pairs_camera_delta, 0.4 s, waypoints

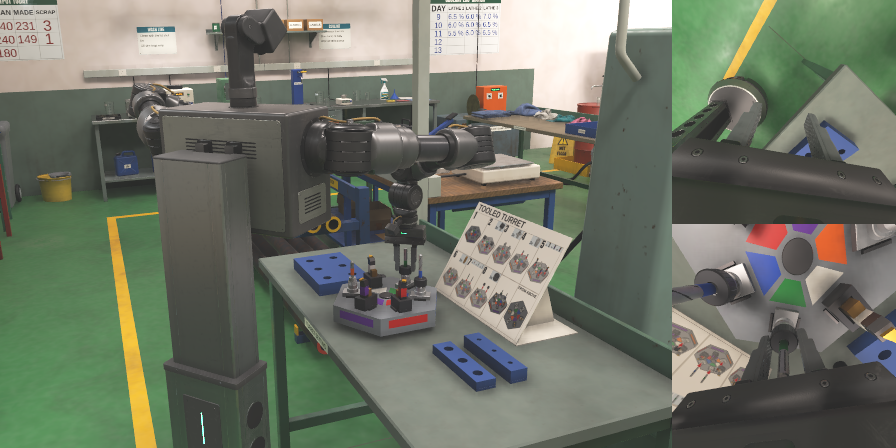R 199 122 1876, 3 96 27, -96 -5 27, 34. L -346 -53 2134, 2 96 27, 71 -21 67, 58. Base. Camera 751, -2 -96 -27

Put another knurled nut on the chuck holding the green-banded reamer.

R: position x=+0 y=+2 z=+1 rotation rx=-0.5 ry=+0.1 rz=-0.2 grip=+11 | L: position x=+0 y=+0 z=+1
